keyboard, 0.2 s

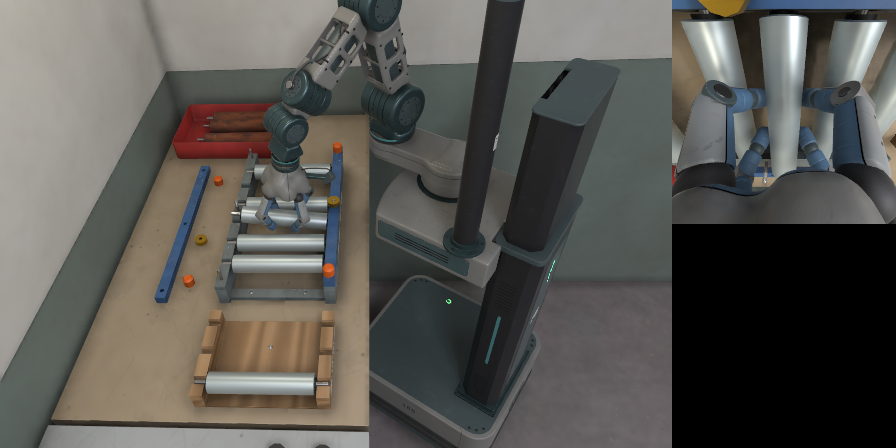R -166 861 888, -13 99 1, -73 -9 -68, 54, tips 0 -37 156, 37 0 157, 0 37 157, -37 0 157. Base. Camera 933, -4 71 71, 100 5 0

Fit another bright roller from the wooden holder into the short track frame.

> a1 f7 l3 x15
